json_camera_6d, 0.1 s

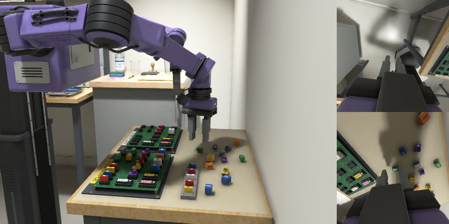R 94 76 952, 1 97 25, 88 11 -46, 33. L 38 -112 1384, 1 97 25, -14 24 -96, 19. Base. Camera 357, -1 -97 -24
{"right": {"position": [0.094, 0.076, 0.952], "rotation": [0.472, -0.222, 0.853, 0.881, 0.113, -0.459], "gripper": 0.033}, "left": {"position": [0.038, -0.112, 1.384], "rotation": [0.989, 0.023, -0.143, -0.145, 0.245, -0.959], "gripper": 0.019}, "base": [0.000, 0.000, 0.000]}

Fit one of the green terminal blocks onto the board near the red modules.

{"right": {"position": [0.097, 0.084, 0.947], "rotation": [0.409, -0.229, 0.883, 0.913, 0.092, -0.398], "gripper": 0.033}, "left": {"position": [0.038, -0.112, 1.384], "rotation": [0.989, 0.023, -0.144, -0.145, 0.246, -0.959], "gripper": 0.019}, "base": [0.000, 0.000, 0.000]}
